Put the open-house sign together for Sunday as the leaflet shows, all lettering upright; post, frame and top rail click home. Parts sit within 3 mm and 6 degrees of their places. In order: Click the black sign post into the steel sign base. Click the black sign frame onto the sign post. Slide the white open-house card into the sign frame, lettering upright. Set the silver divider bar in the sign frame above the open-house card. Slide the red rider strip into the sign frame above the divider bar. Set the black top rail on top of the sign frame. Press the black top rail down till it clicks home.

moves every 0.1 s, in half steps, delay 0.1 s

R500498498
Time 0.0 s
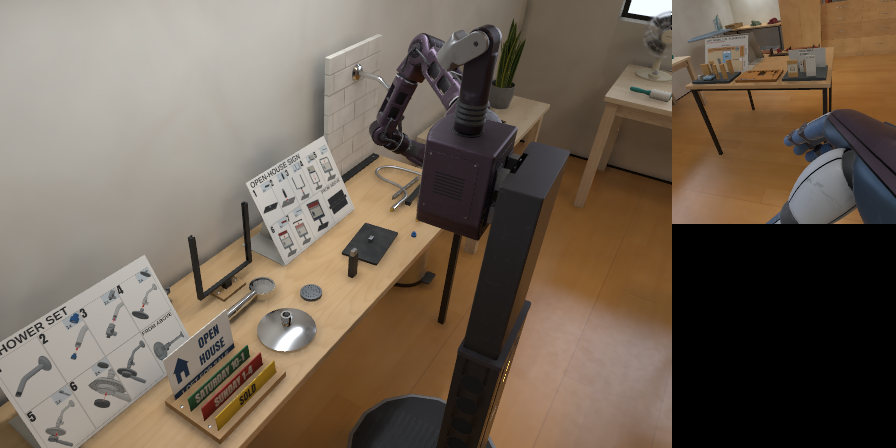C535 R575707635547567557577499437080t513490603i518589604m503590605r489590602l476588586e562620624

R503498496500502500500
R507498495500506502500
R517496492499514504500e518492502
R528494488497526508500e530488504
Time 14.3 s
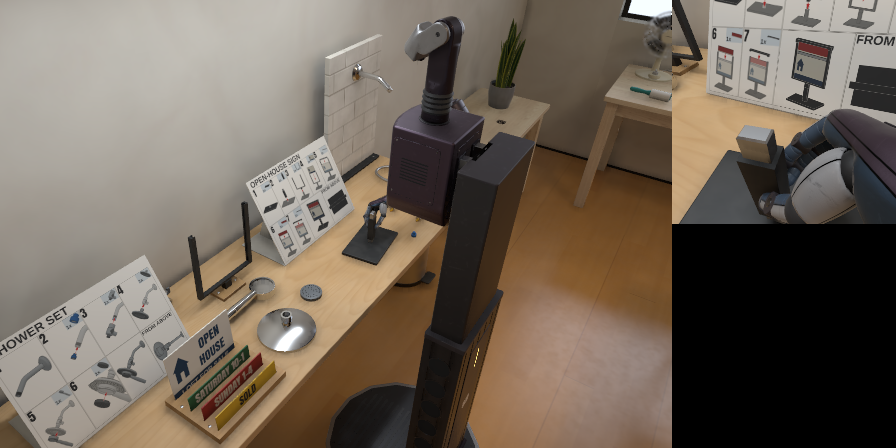C535 R534772634476572435411511545014t513525604i518552606m503553605r490546602l477548592e583678636

R500510498
R500510498
R500510498i499487495m501493497
R498508498
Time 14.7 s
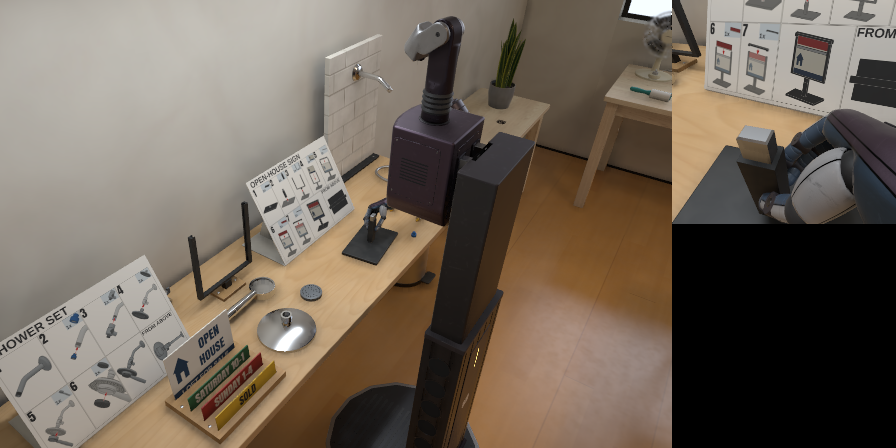C535 R534775634476573435411511545014t513525604i518552606m503553605r490546602l477548592e582681635

R498504498
hold
hold
Rt501519494i499487495
R500500498t503532484i499479490m500489495
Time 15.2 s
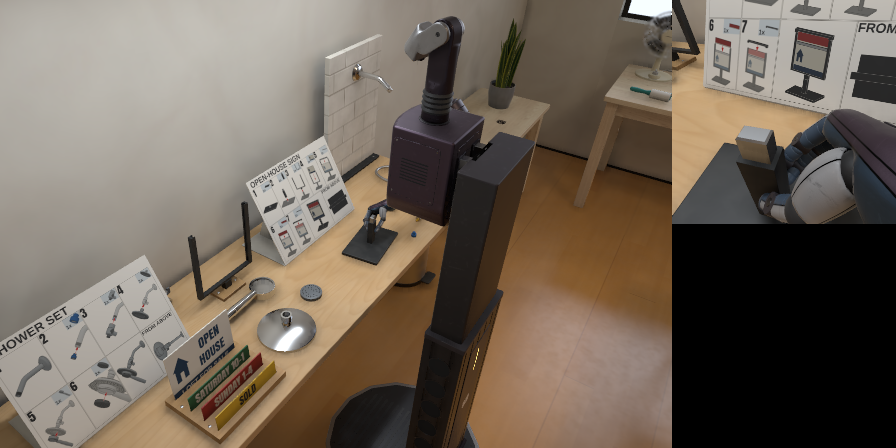C535 R534776634476572435411511545014t513525604i518551606m504553605r490546602l477548592e581681635

Rt507545470i499471484m500484492
R500504500t507545469i499471483
R500508500i499469483m501482491r500499500l500498500
R500512498t507544469
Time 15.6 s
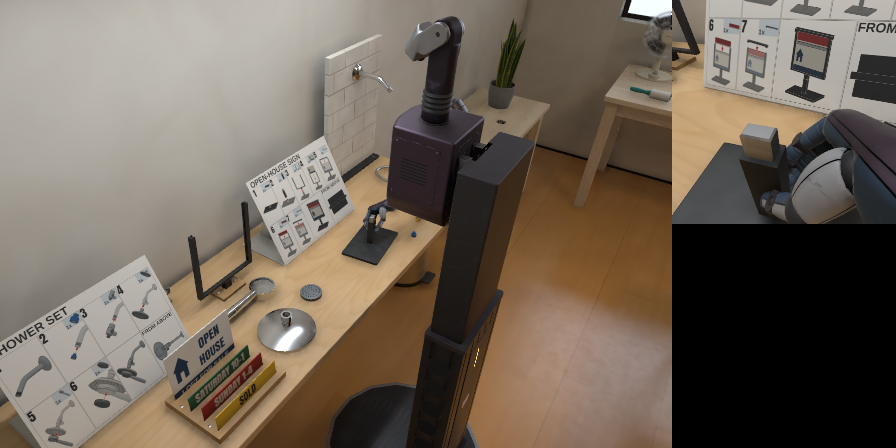C535 R534776634476572435411511545012t513527604i517552606m502553605r490546602l477548592e581682635

R500516498m504481490
R501520496
R501522496t507545467i498470484m505485494
R501526496
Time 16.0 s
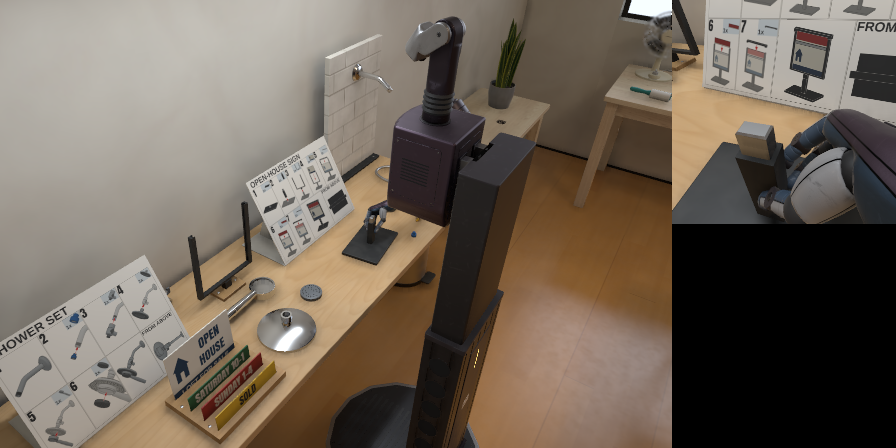C535 R534777634475572436411509545012t516526604i518551606m500552604r490545602l477546592e580684634

R499530496
R497530494
R497528494
R496500501500500500500
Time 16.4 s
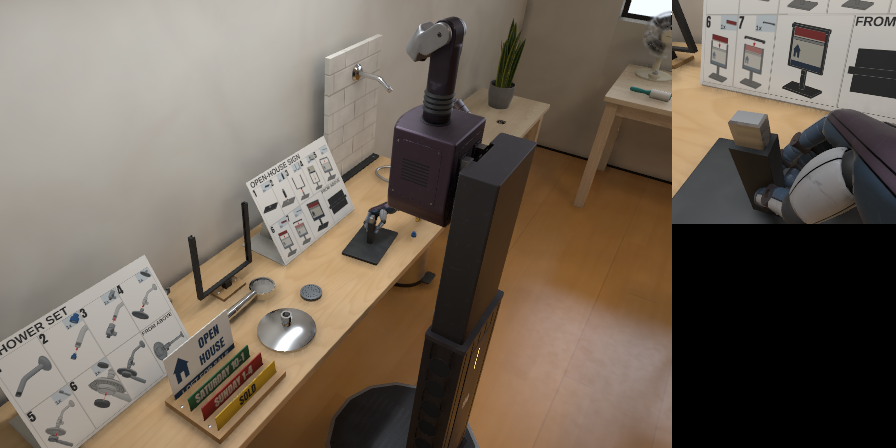C535 R534779635474572436411509545012t519526604i519551606m503552604r490545602l477546592e579687632

hold
hold
hold
hold
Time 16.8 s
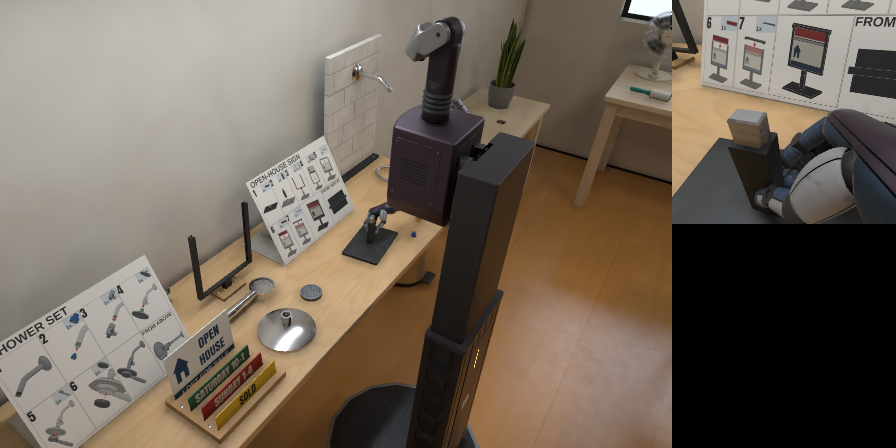C535 R535779635474572436411508545012t518526604i518551606m502552605r490545602l477546592e580686633

hold
R496494499
R496490499
R494490501
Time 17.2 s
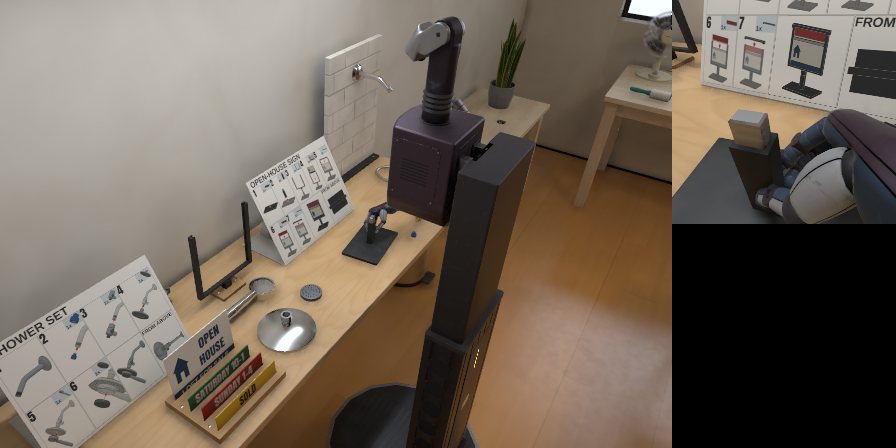C535 R535779635474572436411509545012t517527604i518551606m502552605r490545602l477546592e580685633

hold
hold
R498498498500500500500i498470483m502485492
hold
